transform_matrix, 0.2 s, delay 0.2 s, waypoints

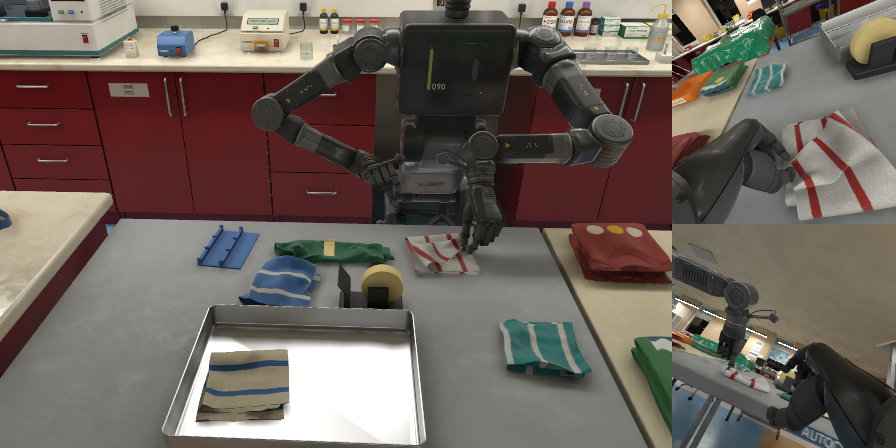R 278 -154 845, 83 34 -45, 47 0 88, 37, tips 15 11 124, 15 82 126, 6 44 74, -10 40 66, -21 39 59. L 468 -2 821, 9 -24 -97, -94 -34 0, 3, tips 15 -33 125, 16 -60 126, 6 -44 74, -10 -40 66, -22 -39 60. Base. Camera 1567 -267 1520, -86 -3 -51, -3 100 0
right matrix: -0.302 0.473 0.828 0.278 0.940 0.002 0.342 -0.154 0.161 0.881 -0.445 0.845; gripper: 0.037; thumb: 0.015 0.011 0.124; index: 0.015 0.082 0.126; middle: 0.006 0.044 0.074; ring: -0.010 0.040 0.066; little: -0.021 0.039 0.059
left matrix: 0.329 -0.940 0.085 0.468 -0.909 -0.340 -0.240 -0.002 0.254 0.001 -0.967 0.821; gripper: 0.003; thumb: 0.015 -0.033 0.125; index: 0.016 -0.060 0.126; middle: 0.006 -0.044 0.074; ring: -0.010 -0.040 0.066; little: -0.022 -0.039 0.060
base: 0.000 0.000 0.000

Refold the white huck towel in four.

right matrix: -0.302 0.473 0.828 0.279 0.940 0.001 0.342 -0.155 0.161 0.881 -0.445 0.845; thumb: 0.015 0.012 0.124; index: 0.015 0.081 0.126; middle: 0.006 0.043 0.074; ring: -0.010 0.040 0.065; little: -0.021 0.038 0.058
left matrix: 0.329 -0.941 0.085 0.466 -0.910 -0.340 -0.240 -0.004 0.254 0.002 -0.967 0.821; gripper: 0.000; thumb: 0.015 -0.042 0.125; index: 0.017 -0.049 0.126; middle: 0.006 -0.044 0.073; ring: -0.010 -0.040 0.065; little: -0.021 -0.039 0.059
